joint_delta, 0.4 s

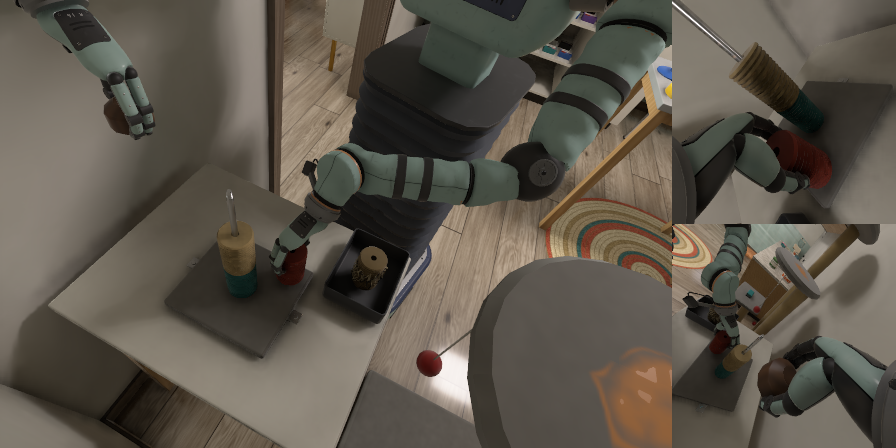R joints 75 32 -36 38 125 -105 -37, 616 -175 378, 0 0 -100, 9 100 0, 45, tips 13 10 104, 18 68 105, 3 67 106. L joints 43 12 -61 72 28 -75 88, 495 -2 101, 0 0 -100, -100 7 0, 50, tips 13 -8 105, 17 -71 105, 3 -70 105. Torso joints 340. Base. Camera 766 217 672, -54 -28 -79, -62 77 15

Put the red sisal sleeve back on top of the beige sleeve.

R499500500500499501499485t501514498i499491499m501496500 L526535564654616312523487t500493500i500505500m501504500 T501 B500500500
